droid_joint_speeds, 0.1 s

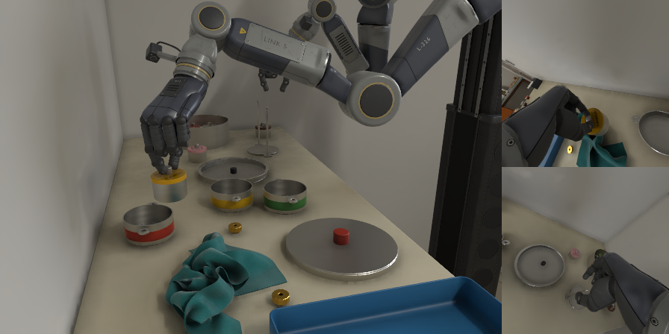R joints 42 5 -42 141 -14 -108 17, 354 -251 223, 3 -2 -100, 91 -42 4, 17, tips 15 25 124, 15 70 126, 6 43 74, -10 40 66, -21 39 59. L joints -6 51 -5 60 -29 -88 54, 661 219 185, 2 3 -100, -65 -76 -4, 3, tips 14 -33 124, 16 -58 125, 7 -44 64, -10 -42 57, -22 -41 52. Torso joints 710. Base. Camera 658 868 404, -19 -92 -34, -98 21 -3

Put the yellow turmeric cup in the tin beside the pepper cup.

[0.00, 0.00, 0.00, 0.00, 0.00, 0.00, 0.00, 0.83, 0.000, 0.000, 0.000, 0.000, 0.000, 0.000, 0.000, 0.000, 0.000, 0.000, 0.000, 0.000, 0.000, 0.000, 0.000, -0.09, -0.05, -0.02, 0.09, -0.05, -0.09, 0.13, 1.00, 0.000, 0.000, 0.000, 0.000, 0.000, 0.000, 0.000, 0.000, 0.000, 0.000, 0.000, 0.000, 0.000, 0.000, 0.000, 0.000, 0.000, 0.000, 0.00]
